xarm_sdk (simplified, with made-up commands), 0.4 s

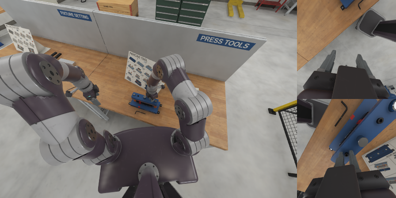R 425 -68 143, 1 0 -100, 90 44 0, 19. L 359 298 313, 1 0 -100, -96 -28 -1, 66. Base. Camera 9 -5 867, 50 -4 -86, -9 -100 0
right.set_servo_cartesian([425.2, -68.4, 142.9, 179.8, 0.3, 116.4])
right.set_gripper_position(175)
left.set_servo_cartesian([359.0, 297.5, 313.4, -179.6, 0.0, -73.6])
left.set_gripper_position(597)
base.move(0.0, 0.0, 0.0)

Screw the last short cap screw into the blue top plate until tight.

right.set_servo_cartesian([425.2, -69.0, 143.1, 180.2, 0.4, 167.2])
left.set_servo_cartesian([358.7, 297.6, 313.4, -179.5, 0.0, -73.6])
base.move(0.0, 0.1, 0.0)
